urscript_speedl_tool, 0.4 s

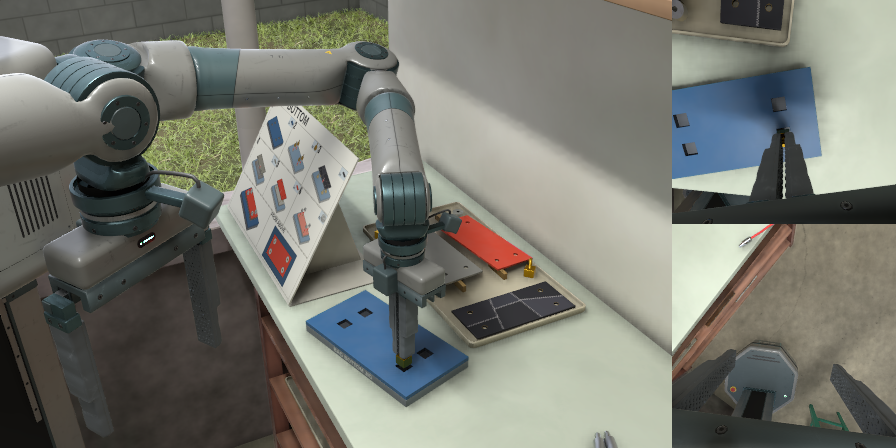R -190 457 531, 0 100 0, -57 0 -82, 128. L 66 748 908, 0 100 0, 61 0 -79, 4. Camera 809, -3 50 87, 100 5 0

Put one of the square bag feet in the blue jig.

speedl(in_tool([0.000, 0.000, 0.000, 0.00, 0.00, 0.00]), a=5) # right
rq_move(0) # right
speedl(in_tool([-0.002, 0.001, 0.021, 0.00, 0.00, 0.00]), a=5) # left
rq_move(255) # left
